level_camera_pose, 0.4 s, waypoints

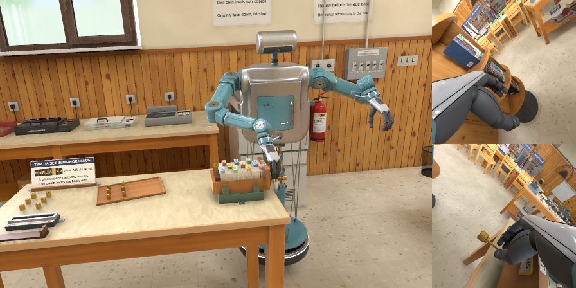R 230 559 1300, 3 100 0, 14 0 -99, 10, tips 15 33 124, 21 58 125, 4 58 125. L 761 412 1487, 0 100 0, -44 0 90, 58, tips 15 -9 124, 24 -81 126, 6 -84 125. Base. Camera 631, -1 30 96, 100 5 0
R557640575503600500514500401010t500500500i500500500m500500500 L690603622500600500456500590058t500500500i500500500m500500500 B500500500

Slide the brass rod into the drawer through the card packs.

R555620576503600500515500401018t500497500i500506500m500505500 L690603622499600500456500590040t500490500i500509500m500511500
